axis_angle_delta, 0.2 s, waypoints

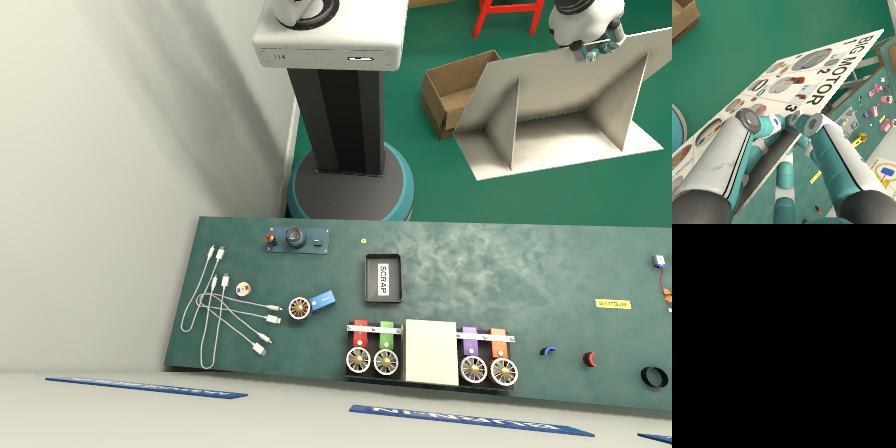R 140 582 1132, -23 58 -78, 96 28 -7, 11, tips 0 -10 145, 10 -2 147, 8 14 147, -7 12 148, -11 -3 147. Base. Camera 775 255 1681, -36 -18 -92, -16 98 -13

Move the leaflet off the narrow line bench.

position: -3.5 0.3 -1.3; rotation: 0.06 0.42 0.91 1.7; gripper: 0.0; thumb: 0.0 0.2 -0.1; index: -0.3 0.4 -0.2; middle: -0.2 -0.5 -0.2; ring: 0.3 -0.7 -0.3; little: 0.4 0.5 -0.3
base: 0.0 0.0 0.0
